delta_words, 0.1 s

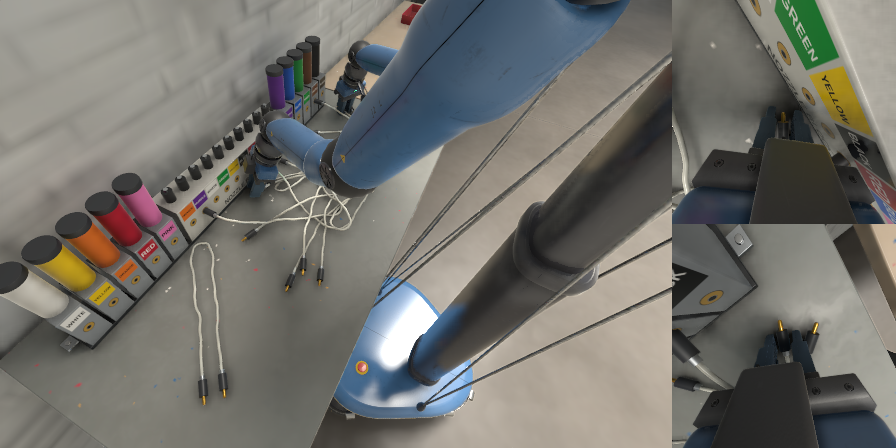R 62 652 1019, -17 96 20, 77 0 64, 24. L -196 649 605, -38 93 0, -34 -14 93, 24. Base. Camera 1507, 4 80 60, 100 -5 0

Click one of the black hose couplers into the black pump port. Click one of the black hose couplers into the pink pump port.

R down 1 tipaway 0 L right 7 down 1 away 3 ccw 1 tipright 3 B500500500
